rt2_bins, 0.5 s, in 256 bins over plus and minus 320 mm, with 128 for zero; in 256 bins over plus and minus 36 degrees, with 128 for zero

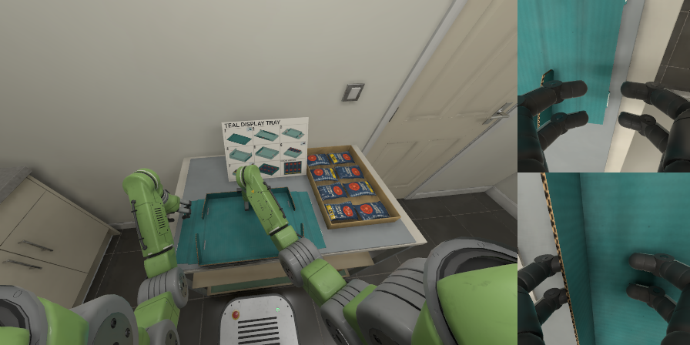R 558 -7 17, 25 0 -97, -97 -1 -25, 48, tips 19 -32 132, 18 32 131, -18 32 131, -18 -32 131. L 470 292 69, 7 -8 -99, -11 99 -9, 31, tips 18 23 131, 18 -24 131, -18 -24 131, -18 24 130. Base. Camera 107 -7 737, 65 -6 -76, -9 -100 0

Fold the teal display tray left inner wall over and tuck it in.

0 128 128 128 128 128 128 155 128 128 128 128 128 128 128 128 128 128 128 128 133 133 117 121 123 251 191 128 128 128 128 128 128 128 128 128 128 128 128 128 128 128
